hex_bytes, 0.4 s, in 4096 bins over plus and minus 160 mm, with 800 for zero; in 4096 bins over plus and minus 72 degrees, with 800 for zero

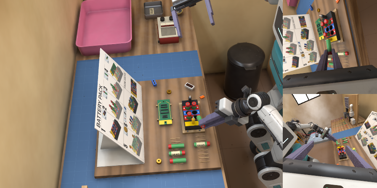R 136 902 1134, 13 41 -90, -91 42 6, 128. L 144 1137 831, -65 73 21, 73 68 -7, 17. Base. Camera 1266, -7 75 66, 100 9 0

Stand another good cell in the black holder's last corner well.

8008008008008008000009746EC7EC8E28A0CD9FFF800800800
